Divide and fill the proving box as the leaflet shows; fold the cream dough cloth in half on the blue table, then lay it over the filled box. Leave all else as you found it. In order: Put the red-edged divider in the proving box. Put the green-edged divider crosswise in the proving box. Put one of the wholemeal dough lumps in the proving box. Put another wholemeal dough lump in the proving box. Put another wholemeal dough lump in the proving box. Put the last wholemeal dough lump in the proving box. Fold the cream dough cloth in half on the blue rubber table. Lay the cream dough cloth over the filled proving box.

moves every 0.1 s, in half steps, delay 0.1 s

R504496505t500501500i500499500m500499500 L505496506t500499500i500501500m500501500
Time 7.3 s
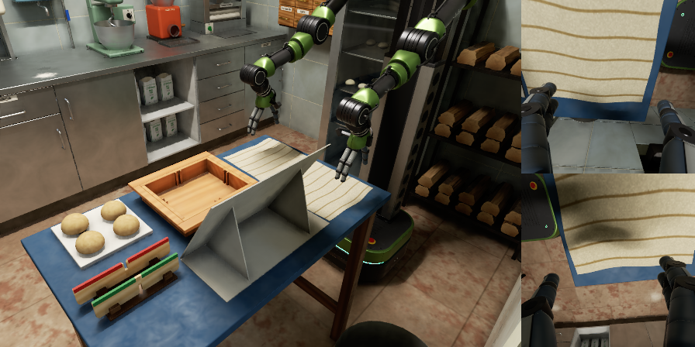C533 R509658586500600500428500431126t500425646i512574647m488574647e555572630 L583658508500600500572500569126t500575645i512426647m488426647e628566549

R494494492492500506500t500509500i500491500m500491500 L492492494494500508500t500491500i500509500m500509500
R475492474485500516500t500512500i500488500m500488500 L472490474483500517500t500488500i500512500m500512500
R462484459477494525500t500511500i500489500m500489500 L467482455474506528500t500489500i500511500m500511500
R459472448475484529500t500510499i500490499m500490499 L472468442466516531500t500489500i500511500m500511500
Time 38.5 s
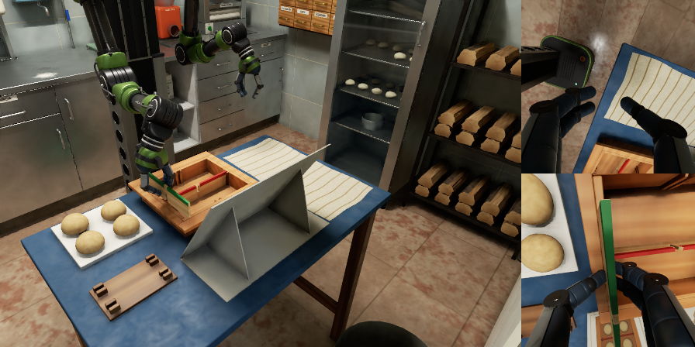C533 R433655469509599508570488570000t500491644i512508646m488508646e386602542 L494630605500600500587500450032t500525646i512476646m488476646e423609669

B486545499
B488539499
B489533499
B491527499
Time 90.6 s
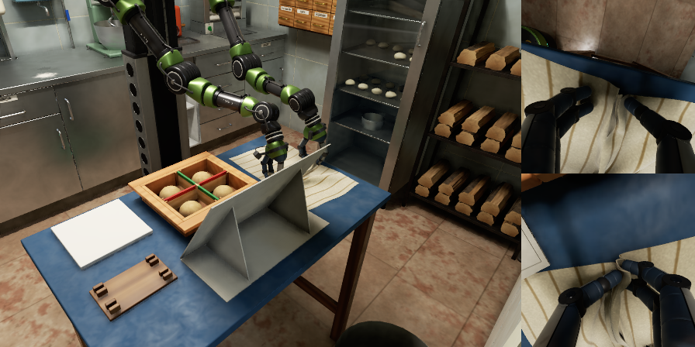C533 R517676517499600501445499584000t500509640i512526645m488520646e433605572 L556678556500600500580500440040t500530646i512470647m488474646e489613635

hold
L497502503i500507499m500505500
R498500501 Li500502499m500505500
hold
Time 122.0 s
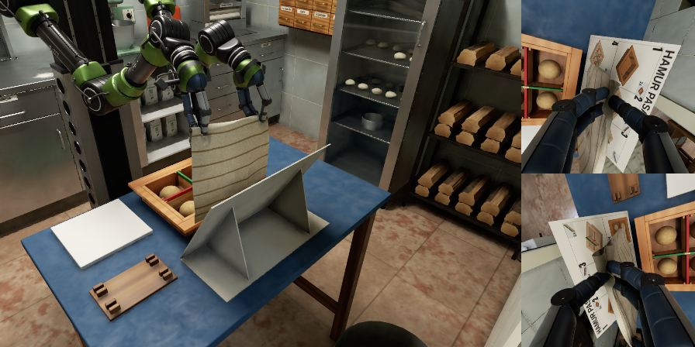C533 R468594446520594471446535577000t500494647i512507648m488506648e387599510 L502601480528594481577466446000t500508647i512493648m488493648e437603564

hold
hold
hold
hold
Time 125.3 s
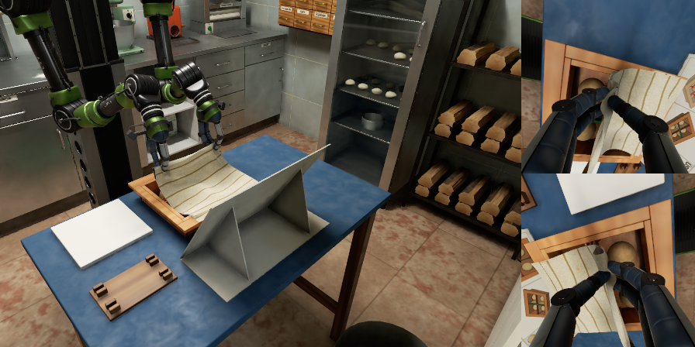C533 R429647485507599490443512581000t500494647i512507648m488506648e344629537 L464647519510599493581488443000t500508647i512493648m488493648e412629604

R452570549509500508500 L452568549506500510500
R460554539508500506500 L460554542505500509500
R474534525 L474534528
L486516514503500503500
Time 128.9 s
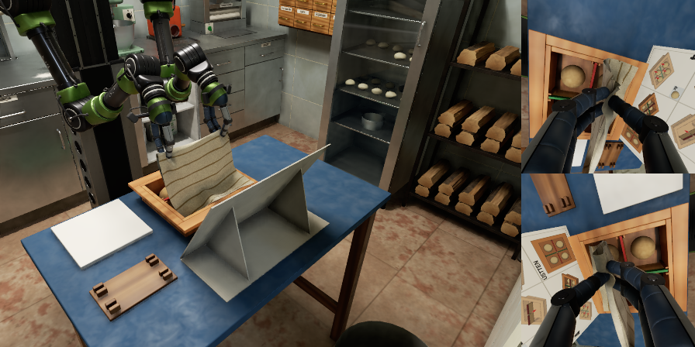C533 R439625471512598484444520580000t500494647i512507648m488506648e358624528 L473625505516598489580480444000t500508647i512493648m488493648e419623588

R562418437491500492500 L565418437494500490500
R562420437489500493500 L563420436494500490500
R563422436489500493500 L563424436494500490500
R563426438489500493500 L563426438492500491500
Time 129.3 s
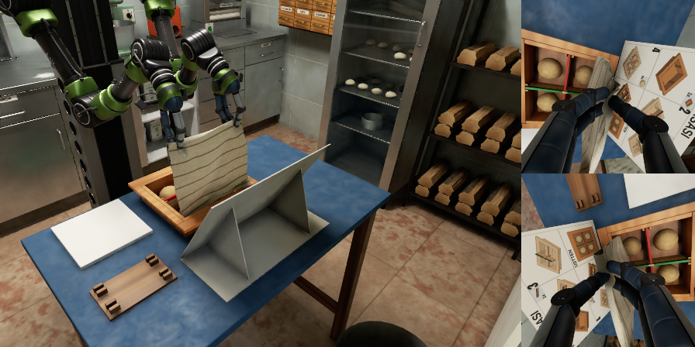C533 R450611460515597479444526579000t500494647i512507648m488506648e371616520 L485611494522597485579474444000t500508647i512493648m488493648e427615575

R557432444492500494500 L557432444492500491500
R548442451492500494500 L549442453494500492500
R531460468 L532460470
hold
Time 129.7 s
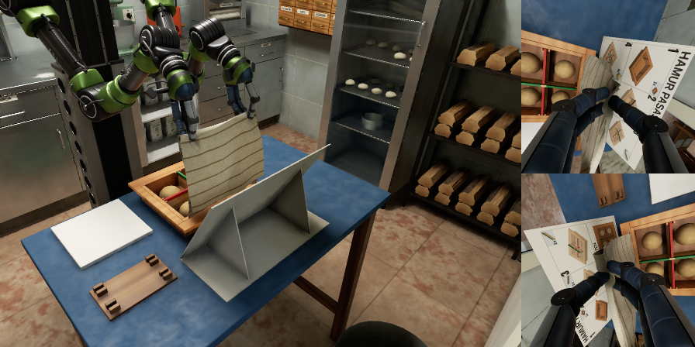C533 R460600450518595475445531578000t500494647i512507648m488506648e380607513 L494601485526595482578469445000t500508647i512493648m488493648e433606566

hold
L498496501
hold
hold
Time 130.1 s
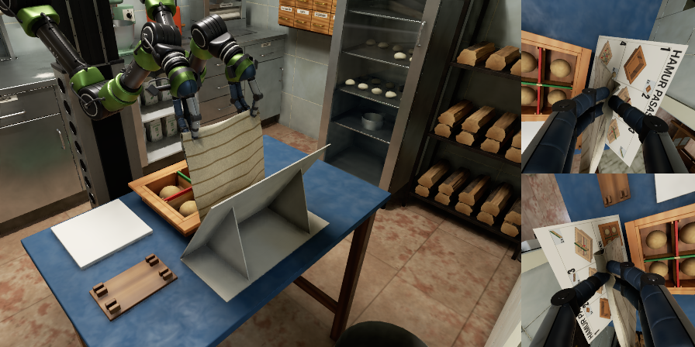C533 R461599449519595474446533577000t500494647i512507648m488506648e382605512 L496599484527595482577468446000t500508647i512493648m488493648e434604564

hold
hold
hold
hold
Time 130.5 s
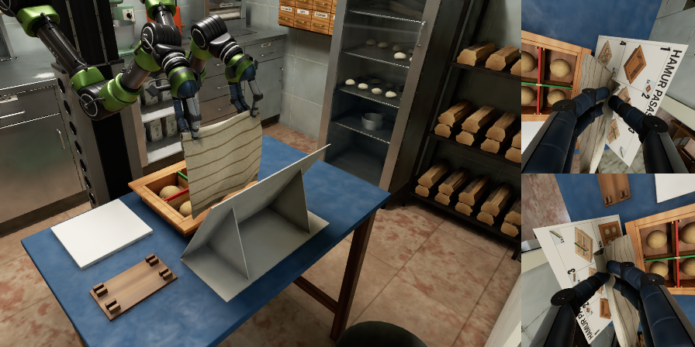C533 R461599449519595474446533577000t500494647i512507648m488506648e382605512 L496599483527595481577468446000t500508647i512493648m488493648e434604564

hold
hold
hold
hold
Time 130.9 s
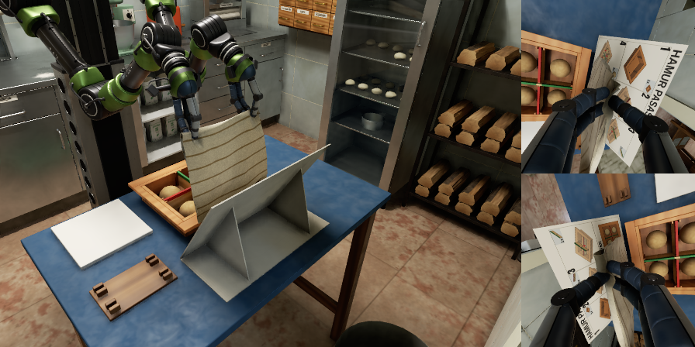C533 R461599449519595474446533577000t500494647i512507648m488506648e382605512 L496599483527595481577468446000t500508647i512493648m488493648e434604564

hold
hold
hold
hold
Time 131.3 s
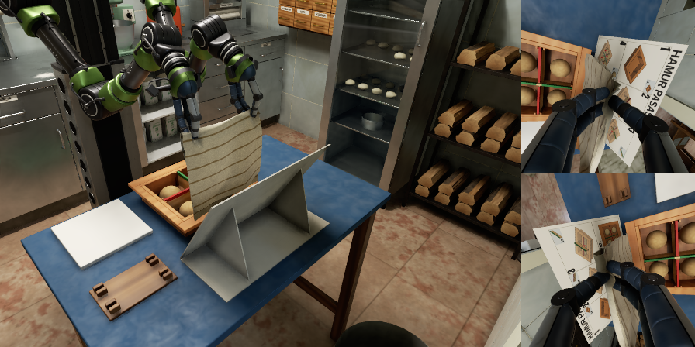C533 R461599449519595474446533577000t500494647i512507648m488506648e382605512 L496599483527595481577468446000t500508647i512493648m488493648e434604564

hold
hold
hold
hold
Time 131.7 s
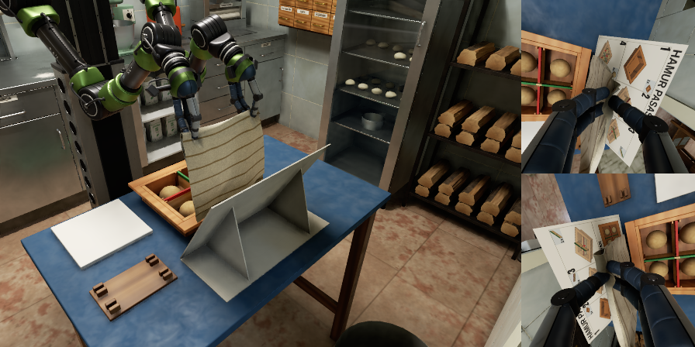C533 R461599449519595474446533577000t500494647i512507648m488506648e382605512 L496599483527595481577468446000t500508647i512493648m488493648e434604564

hold
hold
hold
hold
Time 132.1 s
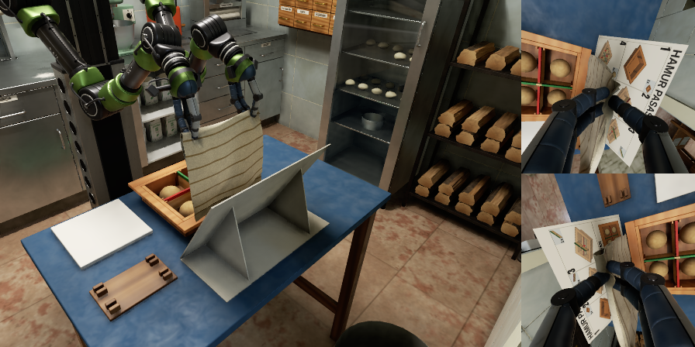C533 R461599449519595474446533577000t500494647i512507648m488506648e382605512 L496599483527595481577468446000t500508647i512493648m488493648e434604564

hold
hold
hold
hold
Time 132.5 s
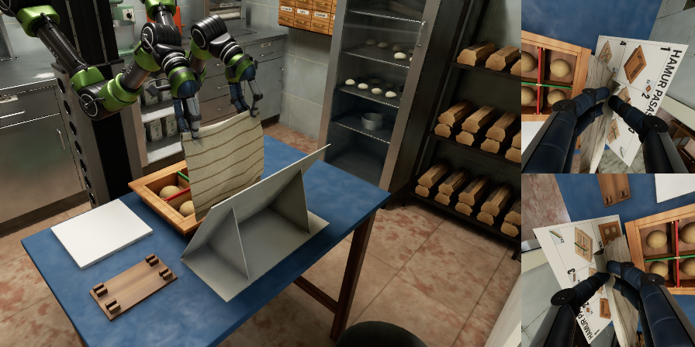C533 R461599449519595474446533577000t500494647i512507648m488506648e382605512 L496599483527595481577468446000t500508647i512493648m488493648e434604564

hold
hold
hold
hold
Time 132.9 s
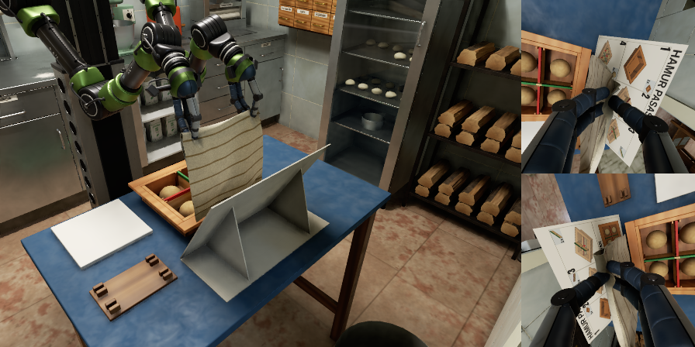C533 R461599449519595474446533577000t500494647i512507648m488506648e382605512 L496599483527595481577468446000t500508647i512493648m488493648e434604564

hold
hold
hold
hold
R484520509501502502500 L484520509
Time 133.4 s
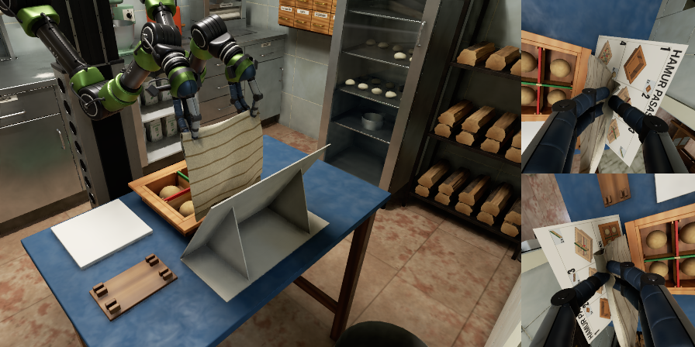C533 R461599449519595474446533577000t500494647i512507648m488506648e382605512 L496599483527595481577468446000t500508647i512493648m488493648e434604564

R469542516503502503500 L469542516503500503500
R452566533505502503500 L452566533504500505500
R442578546507500505500 L442576549505500509500
R435586560509500508500 L437586562506500510500
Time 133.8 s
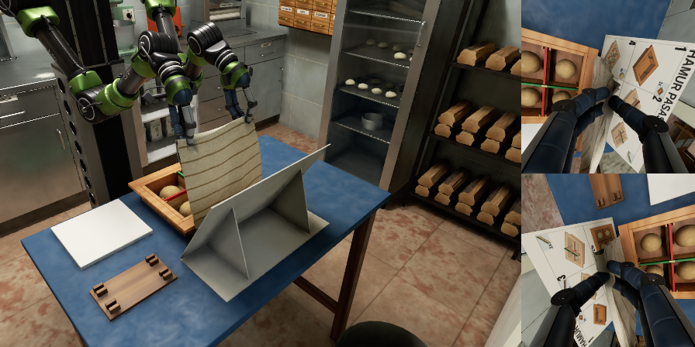C533 R456606452517595475446530578000t500494647i512507648m488506648e378609514 L491607486525595483578470445000t500508647i512493648m488493648e432608567

R434588567509500508500 L434588567506500510500
R433588570512500508500 L433590570508498509500
R433590570512500508500 L433590570509500511500
R434590567512500508500 L435590568509500511500
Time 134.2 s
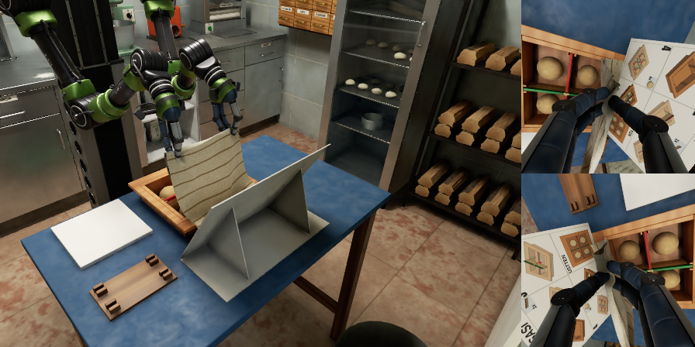C533 R445621463514597481445524580000t500494647i512507648m488506648e367619522 L480621497520597486580476444000t500508647i512493648m488493648e424618579

R434590567509500508500 L435590568508500512500
R435590566509500508500 L436590567508500512500
R438590566509500508500 L439590567506500510500
R439590565511500507500 L441590566508500509500
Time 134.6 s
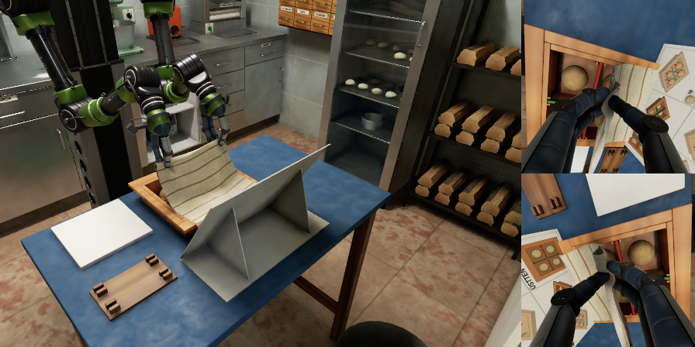C533 R435637474509599486444517581000t500494647i512507648m488506648e354626530 L469637508513599490581484444000t500508647i512493648m488493648e417625592

R441592563511500507500 L442592565508500509500
R444588561511500507500 L444588561509500511500
R446584557511500507500 L447584558508500512500
R452572551509500508500 L453570550506500510500
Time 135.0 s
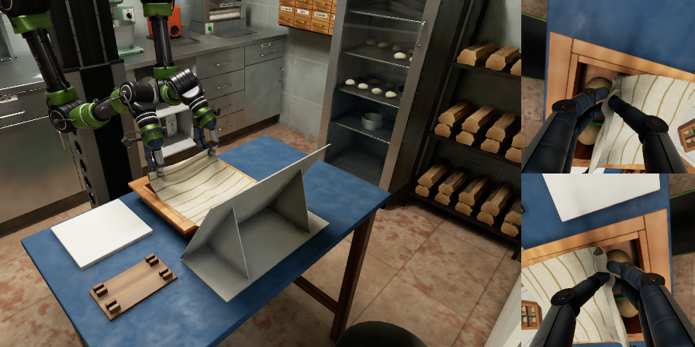C533 R425652485506600492443510582000t500494647i512507648m488506648e341630537 L459652519508600495582490443000t500508647i512493648m488493648e411630605

R460556542508500506500 L461556544505500509500
R474534528 L475534529
R486516514
R494504505501500502500
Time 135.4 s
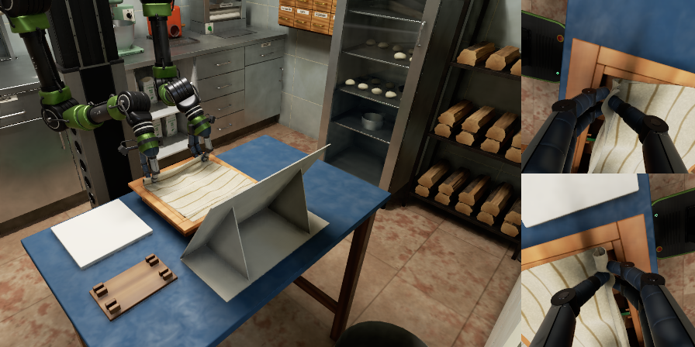C533 R419661491502600496443504582000t500494647i512507648m488506648e333631542 L453661525503600497582496443000t500508647i512493648m488493648e407631614

R498500501
L498500501
hold
hold
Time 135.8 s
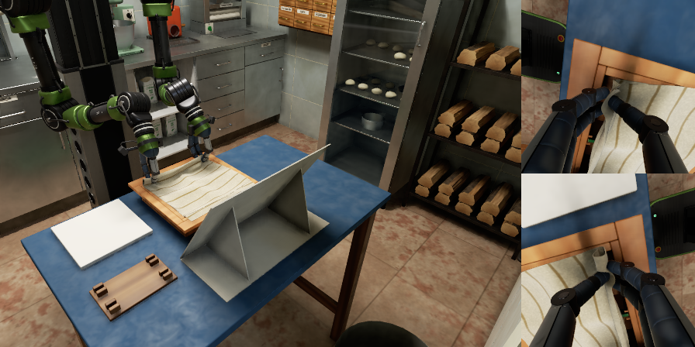C533 R419661491502600497443504582000t500494647i512507648m488506648e332631542 L453661526503600497582496443000t500508647i512493648m488493648e407631614

R494498505t500514493i500488495m500489495 L494498508t500486493i500513494m500512495
R491498511502500499500t500504496i500497497m500498497 L491498511501500502500t500495496i500504496m500503497
R488498510t500489498i500510498m500511498 L490498513t500509499i500491498m500490499
R486498512t500482499i500517499m500518499 L490498513t500516500i500483499m500483499
R479498515t500480500i500518500m500519500 L484498521t500518500i500482499m500483499
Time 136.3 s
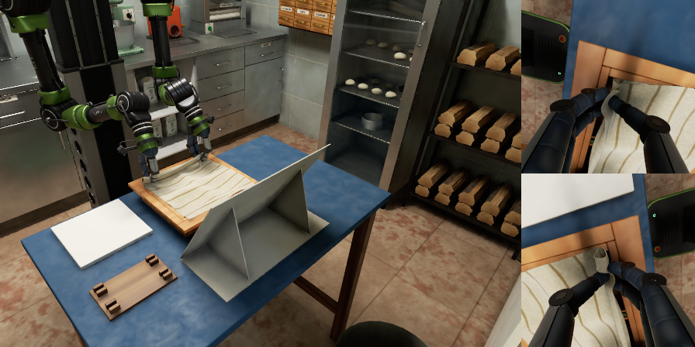C533 R418661492502600497443503582000t500493645i512508646m488507646e331631542 L452661527503600498582497443000t500509645i512492647m488492647e406631615

R471496522t500488500i500511500m500511500 L478496529t500511500i500488500m500489500
R464486528497500500500t500496500m500504500 L471486537500500497500i500495500m500496500
R462470530496498498500i500501500 L470470536498500494500
R473442523492498494500 L478444527495500491500
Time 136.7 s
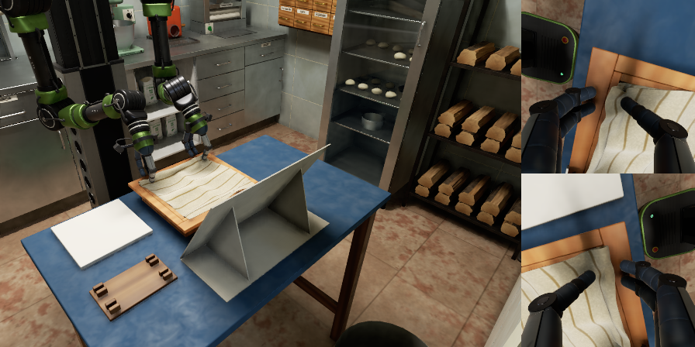C533 R414661495502600497443504582032t500475645i512524646m488524646e327632544 L449661531503600498582497443032t500525645i512476646m488476646e405632620

R487418509488500492500 L492418512491500487500
R504404492482500489500 L507404496489500483500
R516402479481500487500 L520402486487500482500
R521412475481500487500 L526412481487500482500
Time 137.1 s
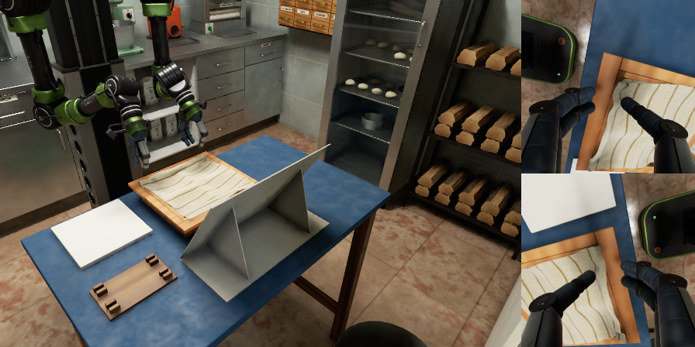C533 R411649497507599491443512581032t500475646i512524646m488524646e324632545 L447649534510599494581488443033t500525645i512476647m488476646e404632622

R519426476482500489500 L526424481489500483500
R513452484 L517450489
R506474492 L509474495495500494500
hold
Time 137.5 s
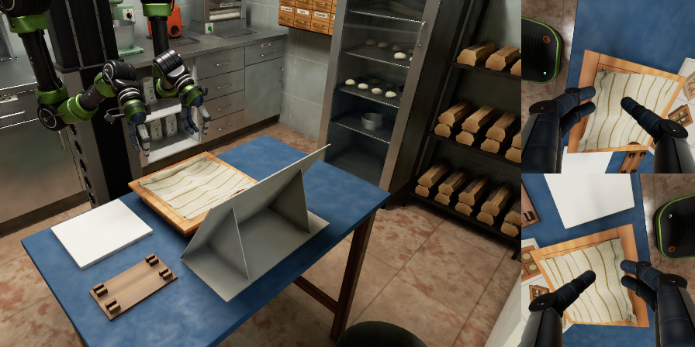C533 R414636493513597481444523579032t500475646i512524646m488524646e329632544 L452636530519597487580477444033t500525645i512476647m488476646e405631617

hold
R498498501
hold
hold
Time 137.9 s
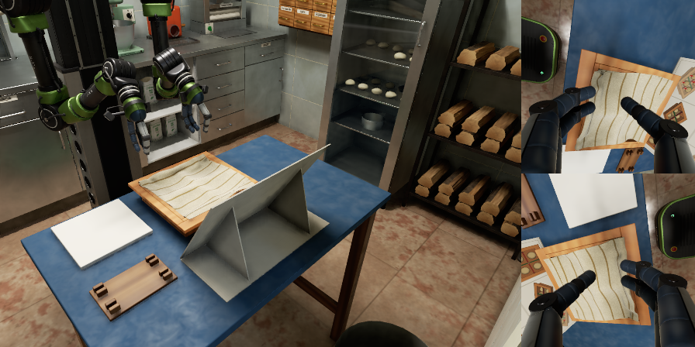C533 R415635492514597480444524579032t500475646i512524646m488524646e329631543 L452635530520597486579476444033t500525645i512476647m488476646e405631617

hold
hold
hold
hold
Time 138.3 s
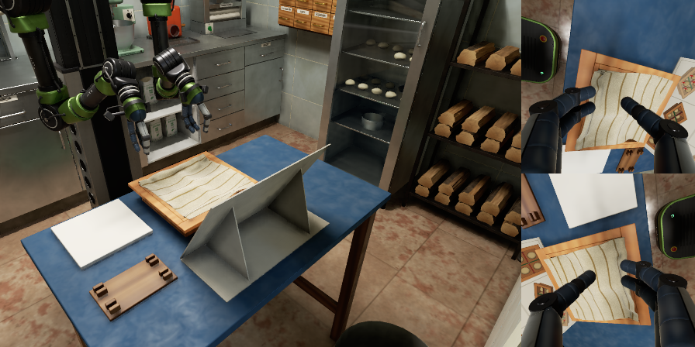C533 R415635492514597480444524579032t500475646i512524646m488524646e329631543 L452635530520597486580476444033t500525645i512476647m488476646e405631617

hold
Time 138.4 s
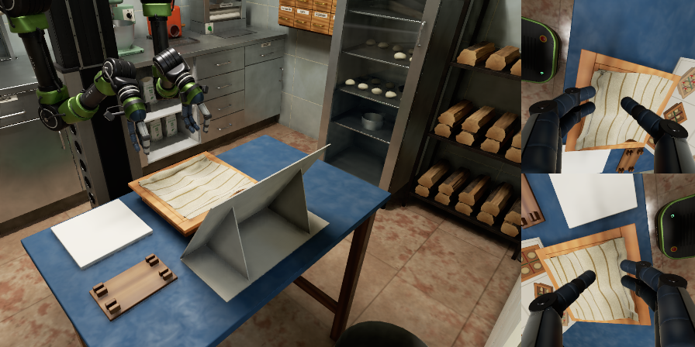C533 R415635492514597480444524579032t500475646i512524646m488524646e329631543 L452635530520597486580476444033t500525645i512476647m488476646e405631617

hold
hold
hold
hold
hold
hold
L498498501
done
